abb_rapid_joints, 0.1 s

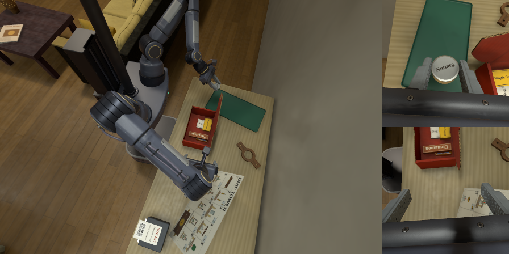R joints 19 21 -11 80 16 85 59, 443 -353 303, 1 54 -84, 100 -3 0, 110. L joints 39 41 55 136 46 -48 103, 463 141 178, 71 -15 -68, -19 -98 1, 41. Torso joints 566. Base. Camera 415 -535 1027, -5 41 -91, 98 21 4
T_ROB_R: MoveAbsJ [19.3,21.2,-11.4,80.0,15.7,85.3,59.0], vmax, fine, tool0;
T_ROB_R: g_MoveTo 110.0;
T_ROB_L: MoveAbsJ [39.5,41.3,55.1,136.1,45.6,-48.4,102.9], vmax, fine, tool0;
T_ROB_L: g_MoveTo 41.5;
Set_torso [566.1];
Set_base [0.0,0.0,0.0];

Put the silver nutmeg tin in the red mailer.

T_ROB_R: MoveAbsJ [19.3,21.2,-11.4,79.9,15.7,85.3,59.0], vmax, fine, tool0;
T_ROB_L: MoveAbsJ [26.4,48.0,53.6,137.5,49.9,-66.4,113.2], vmax, fine, tool0;
T_ROB_L: g_MoveTo 39.1;
